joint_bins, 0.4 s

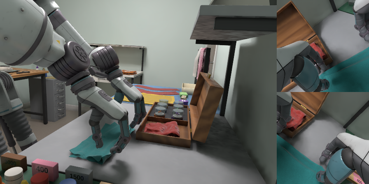R joints 83 70 -108 119 25 -53 86, 552 -341 827, -5 1 -100, 99 -14 -5, 28, tips 22 34 153, 30 84 155, 6 80 154. L joints 53 15 -70 101 14 -82 59, 589 -157 827, -4 1 -100, -97 24 4, 28, tips 21 -33 153, 30 -82 155, 6 -81 154. Torso joints 541. Camera 648 -844 1096, -3 98 -22, 100 5 6

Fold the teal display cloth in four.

117 131 132 134 89 125 151 65 128 128 128 128 127 127 128 128 128 123 131 124 134 104 138 137 66 128 128 128 128 128 128 128 128 128 128
